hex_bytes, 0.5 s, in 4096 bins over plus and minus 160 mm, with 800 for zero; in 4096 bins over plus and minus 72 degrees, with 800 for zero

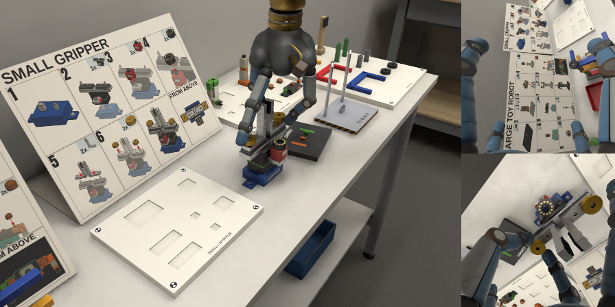R 94 412 718, 0 100 0, -80 0 60, 26, tips 0 -23 179, 132 0 168, 0 22 179, -132 0 168. L -342 201 161, 9 50 86, 96 19 -21, 195, tips 0 110 179, 110 0 179, 0 -110 179, -110 0 179. Camera 1387, -1 58 81, 100 1 0

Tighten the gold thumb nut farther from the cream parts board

8027F68048027FA29CE8B80085D8018B88007708047C280474E800774800800800800800800000800800800800800800800800800800800800
